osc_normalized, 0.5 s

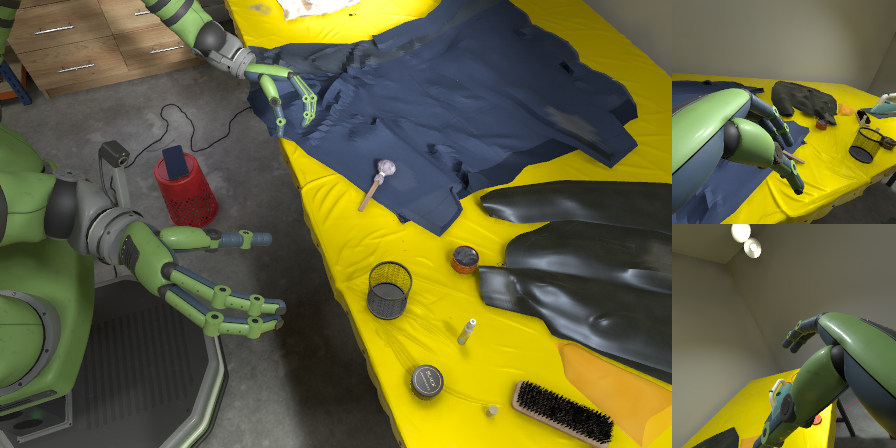R 507 -372 441, 90 -28 -33, -12 -89 43, 118, tips 15 -28 141, 23 110 144, 6 110 144. L 653 109 171, 10 -73 -68, -96 12 -27, 42, tips 15 -9 146, 23 -66 144, 6 -66 144. Camera 500 -628 889, 18 53 -83, 94 -33 -1

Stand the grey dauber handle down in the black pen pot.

[0.000, -0.002, -0.001, 0.000, 0.000, 0.000, -1.00, 0.000, 0.000, 0.000, 0.000, 0.000, 0.000, 0.000, 0.000, 0.000, 0.347, -0.168, -0.162, 0.514, -0.164, -0.242, 0.44, 0.000, -0.027, 0.005, 0.003, 0.022, -0.007, 0.000, 0.011, -0.010]
